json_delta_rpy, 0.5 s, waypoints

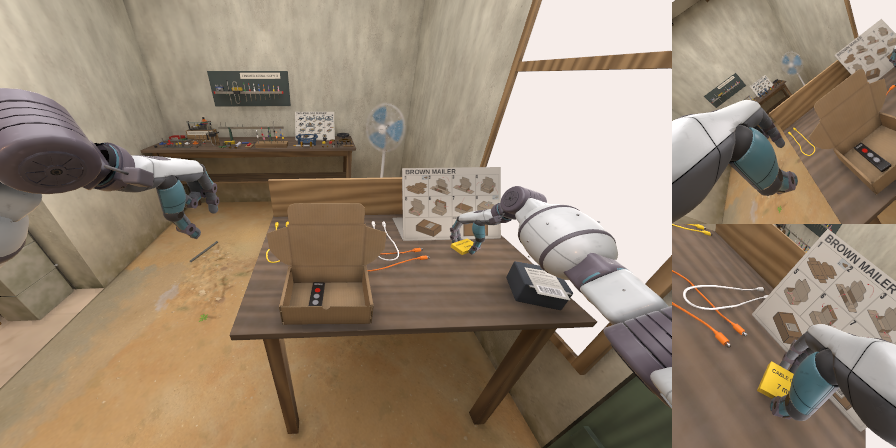R 960 -480 876, 0 0 -100, 92 40 0, 50, tips 21 21 153, 30 91 154, 6 92 154. L 658 274 1165, 25 -4 -97, -95 16 -25, 31, tips 21 -23 153, 21 -93 155, 9 -54 93. Base. Head 0 31. Camera 227 0 1414, 85 0 -52, 0 -100 0

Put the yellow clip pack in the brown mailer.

{"right": {"position": {"x": -64.2, "y": -0.2, "z": 74.5}, "rotation": {"roll": 0.1, "pitch": 0.1, "yaw": 7.8}, "grip": 0.30, "thumb": {"thumb_x": 0.4, "thumb_y": 12.4, "thumb_z": -2.2}, "index": {"index_x": -0.1, "index_y": -7.5, "index_z": -1.1}, "middle": {"middle_x": 0.1, "middle_y": -4.6, "middle_z": -1.0}}, "left": {"position": {"x": -0.6, "y": 0.4, "z": -0.4}, "thumb": {"thumb_x": 0.0, "thumb_y": -0.2, "thumb_z": 0.0}, "index": {"index_x": -0.3, "index_y": 0.4, "index_z": -0.1}, "middle": {"middle_x": 0.0, "middle_y": 0.0, "middle_z": 0.1}}}
